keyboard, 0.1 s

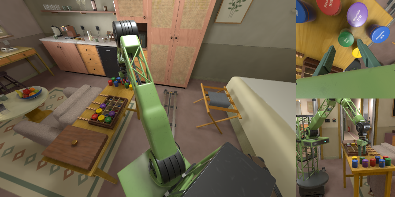R -258 668 962, 0 100 0, 86 0 52, 64. Base. Camera 754, 0 70 72, 100 0 0

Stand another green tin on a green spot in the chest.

> f1 w1
